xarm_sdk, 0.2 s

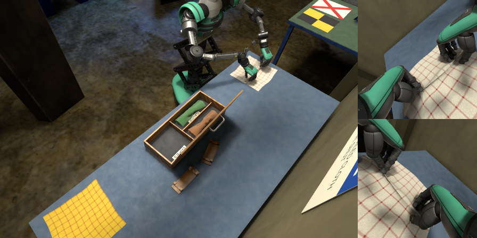R 545 -46 837, 1 11 -99, 95 32 4, 18, tips 15 22 125, 21 56 126, 4 54 126, -12 50 122, -28 52 109. L 538 101 857, 0 -11 -99, -97 23 -2, 0, tips 12 -49 120, 21 -44 124, 2 -50 126, -13 -47 122, -28 -49 109. Base. Camera 1051 -1309 2069, -40 41 -82, 69 72 2
right.set_servo_cartesian([544.9, -46.0, 836.8, 177.7, -5.6, 109.0])
right.set_gripper_position(157)
right.move_thumb(14.5, 22.4, 124.8)
right.move_index(21.3, 55.8, 125.9)
right.move_middle(3.9, 54.3, 125.8)
right.move_ring(-12.5, 50.2, 122.1)
right.move_little(-28.1, 51.9, 109.1)
left.set_servo_cartesian([538.4, 101.4, 857.4, -178.7, -6.1, -103.2])
left.set_gripper_position(0)
left.move_thumb(12.1, -49.1, 120.3)
left.move_index(21.3, -44.4, 123.6)
left.move_middle(1.6, -49.7, 125.6)
left.move_ring(-12.8, -47.3, 122.0)
left.move_little(-27.7, -49.4, 109.4)
base.move(0.0, 0.0, 0.0)

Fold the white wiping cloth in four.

right.set_servo_cartesian([543.1, -46.3, 833.4, 177.9, -5.7, 109.0])
right.set_gripper_position(115)
right.move_thumb(14.5, 22.9, 124.8)
right.move_index(21.3, 49.8, 124.9)
right.move_middle(3.9, 54.3, 124.8)
right.move_ring(-12.4, 47.9, 122.0)
right.move_little(-27.9, 49.5, 109.5)
left.set_servo_cartesian([538.3, 101.2, 857.6, -178.7, -6.1, -103.2])
left.move_thumb(20.2, -75.8, 104.1)
left.move_index(17.7, -26.1, 113.4)
left.move_middle(5.1, -38.2, 119.4)
left.move_little(-27.8, -49.3, 109.4)
base.move(-0.2, 0.0, 0.0)
